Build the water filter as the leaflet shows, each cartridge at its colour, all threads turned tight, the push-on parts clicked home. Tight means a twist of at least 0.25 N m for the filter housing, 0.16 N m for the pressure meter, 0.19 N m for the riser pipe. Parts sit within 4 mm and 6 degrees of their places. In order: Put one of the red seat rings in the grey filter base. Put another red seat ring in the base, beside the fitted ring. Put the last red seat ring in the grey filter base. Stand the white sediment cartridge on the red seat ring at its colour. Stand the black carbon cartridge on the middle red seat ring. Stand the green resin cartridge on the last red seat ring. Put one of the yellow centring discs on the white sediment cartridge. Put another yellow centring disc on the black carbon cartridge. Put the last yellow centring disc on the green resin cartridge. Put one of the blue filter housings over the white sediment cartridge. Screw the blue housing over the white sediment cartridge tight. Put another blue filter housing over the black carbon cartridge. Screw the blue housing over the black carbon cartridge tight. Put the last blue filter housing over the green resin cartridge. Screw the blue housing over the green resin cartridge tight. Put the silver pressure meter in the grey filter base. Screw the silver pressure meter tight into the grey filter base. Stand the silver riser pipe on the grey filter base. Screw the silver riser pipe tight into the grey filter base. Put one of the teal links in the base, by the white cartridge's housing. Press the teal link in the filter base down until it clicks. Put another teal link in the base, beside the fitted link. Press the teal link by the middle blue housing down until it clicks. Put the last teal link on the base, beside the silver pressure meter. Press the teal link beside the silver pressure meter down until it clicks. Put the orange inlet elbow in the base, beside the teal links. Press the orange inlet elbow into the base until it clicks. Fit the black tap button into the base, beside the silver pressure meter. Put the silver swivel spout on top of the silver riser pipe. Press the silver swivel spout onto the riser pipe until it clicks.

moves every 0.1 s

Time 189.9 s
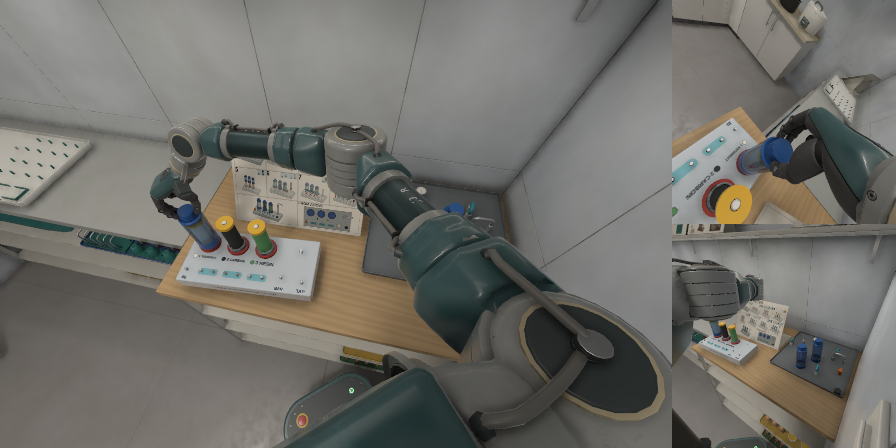C556 R404631347499600500401499485035t515521625i524570626m506571626r490540566l479539559e506572331 E473556

R499500498500514500500t502513497i499493498m500492497r500500497l500500497e503490504
R499499499501528500500t502518496i499491498m500491497l501500497e507486506
R500499499501536500500t502517496i499492498r500500497e506494504
R499499499500539500500t502518496i499491498m500490497r500500497l501501498e502505499
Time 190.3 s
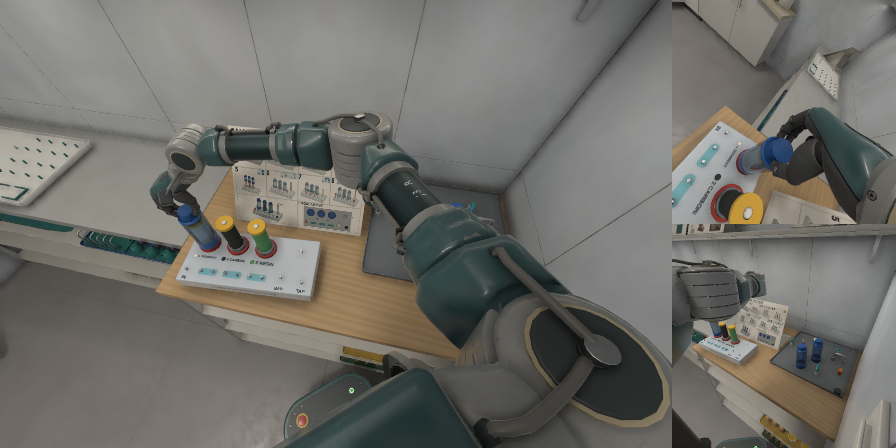C556 R404631347500600501401500516033t515522624i524569625m506571625r490540563l479539557e509569333 E473556

R499499499500541500500t502517496l500500498
R499499499500544500500r500500497l500500498
R499500500500550501500r500500497l500500498
R499500500500555501500
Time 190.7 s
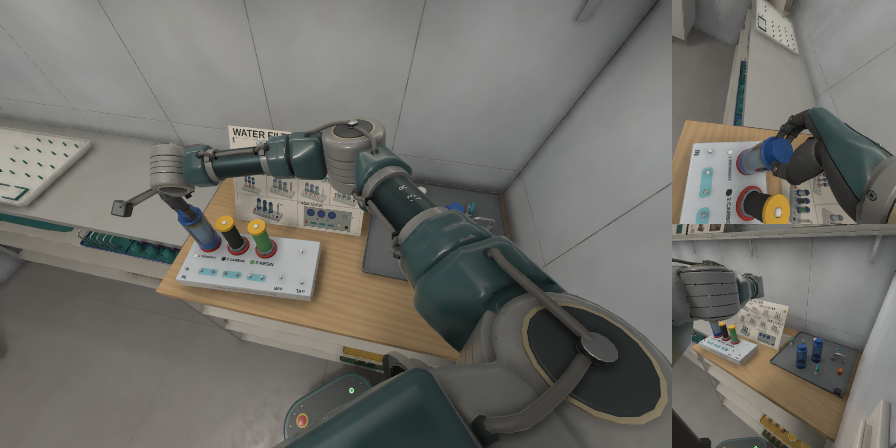C556 R404631348500600500428500570033t515522624i525569625m507570625r490540560l479539554e505571331 E473556

R499499500501557500500r500501497l500501498e458503480
R499500500501557499500
R499500500501557500500
R500500499500554500500t503518496i498493498r500501499l500501499
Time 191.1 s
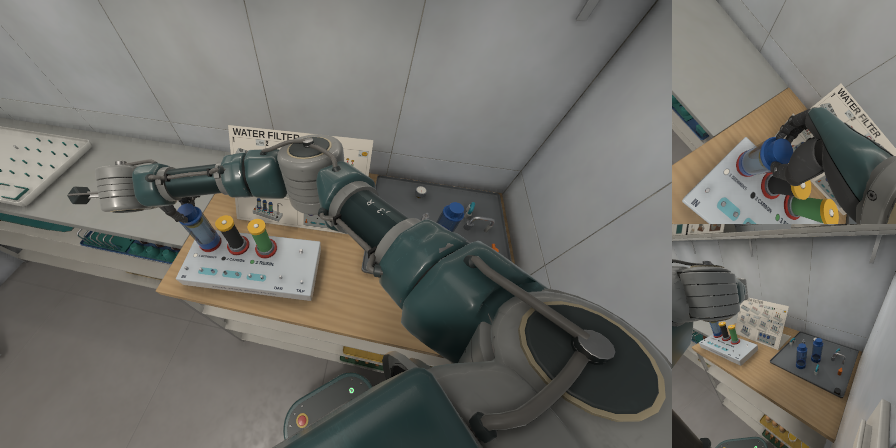C555 R404631348500600500498500600033t514521624i524568625m506570625r490541557l478540552e488573321 E473556

R501499498500545500500
R501499498500537499500
R501500498500532499500t504519496r499502499l500501499e457487457
R501499497500523500500
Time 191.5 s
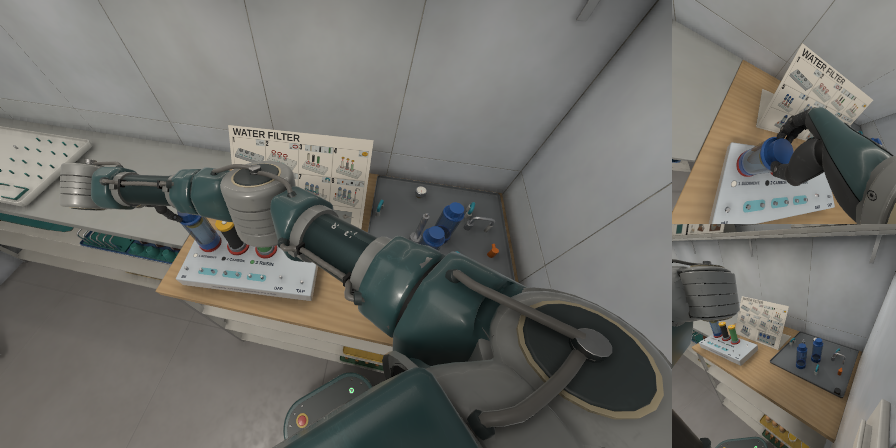C556 R404631348501600500551500586033t514521624i524569625m506570625r490542556l478542551e472571306 E473556

R501499497
hold
hold
Rt502510498i499494499m500494498
